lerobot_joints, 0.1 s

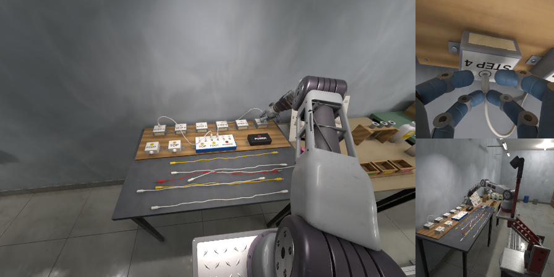R joints 27 73 52 36 36 -158, 1009 -307 86, 50 14 -86, -25 97 0, 22, tips 18 -19 131, 18 19 130, -18 9 145, -18 -8 145. Torso joints 517. Base. Head -6 45. Camera 231 182 692, 71 -7 -70, -10 -100 0
{"j1.pos": 27.2, "j2.pos": 72.8, "j3.pos": 52.3, "j4.pos": 35.8, "j5.pos": 36.4, "j6.pos": -157.6, "grip.pos": 18, "thumb_x.pos": 18.4, "thumb_y.pos": -19.3, "thumb_z.pos": 130.7, "index_x.pos": 18.4, "index_y.pos": 19.0, "index_z.pos": 130.4, "middle_x.pos": -18.4, "middle_y.pos": 9.0, "middle_z.pos": 145.2, "ring_x.pos": -18.4, "ring_y.pos": -8.0, "ring_z.pos": 145.0, "t1.pos": 517.4, "forward.pos": 0.0, "left.pos": 0.0, "turn_left.pos": 0.0, "pan.pos": -5.7, "tilt.pos": 44.7}

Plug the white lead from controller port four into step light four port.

{"j1.pos": 27.2, "j2.pos": 74.0, "j3.pos": 51.6, "j4.pos": 35.7, "j5.pos": 36.3, "j6.pos": -157.6, "grip.pos": 18, "thumb_x.pos": 18.4, "thumb_y.pos": -19.3, "thumb_z.pos": 130.8, "index_x.pos": 18.4, "index_y.pos": 19.6, "index_z.pos": 130.5, "middle_x.pos": -18.4, "middle_y.pos": -7.7, "middle_z.pos": 137.0, "ring_x.pos": -18.4, "ring_y.pos": 10.4, "ring_z.pos": 135.4, "t1.pos": 517.2, "forward.pos": 0.0, "left.pos": 0.0, "turn_left.pos": 0.0, "pan.pos": -5.8, "tilt.pos": 44.7}
